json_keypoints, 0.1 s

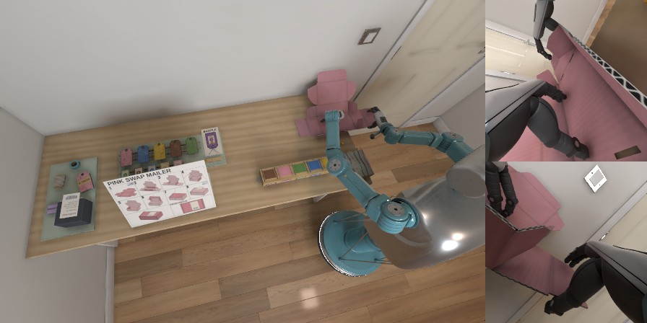R 642 -168 20, 50 -15 -85, 82 -23 53, 83, tips 15 -4 124, 21 94 125, 4 94 125. L 723 57 14, 47 -2 -88, -6 100 -5, 96, tips 13 12 121, 20 -102 125, 4 -106 125. Base. Camera 136 857 1151, 38 -15 -91, -32 -95 2
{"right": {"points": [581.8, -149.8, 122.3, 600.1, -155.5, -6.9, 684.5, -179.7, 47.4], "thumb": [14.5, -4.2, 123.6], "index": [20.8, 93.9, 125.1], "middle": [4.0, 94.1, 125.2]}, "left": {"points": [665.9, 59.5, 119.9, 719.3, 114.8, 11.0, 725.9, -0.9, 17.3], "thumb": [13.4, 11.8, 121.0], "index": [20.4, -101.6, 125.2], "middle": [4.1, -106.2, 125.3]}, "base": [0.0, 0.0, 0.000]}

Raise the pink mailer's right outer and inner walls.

{"right": {"points": [588.3, -152.5, 151.9, 609.6, -155.9, 25.8, 685.2, -168.8, 70.1], "thumb": [15.5, 0.8, 124.6], "index": [20.8, 93.8, 125.1], "middle": [4.0, 93.8, 125.1]}, "left": {"points": [666.2, 60.1, 103.3, 717.9, 113.8, -4.6, 723.8, 8.4, -2.5], "thumb": [17.2, 8.0, 122.2], "index": [25.4, -89.5, 127.4]}, "base": [0.2, 0.0, 0.000]}
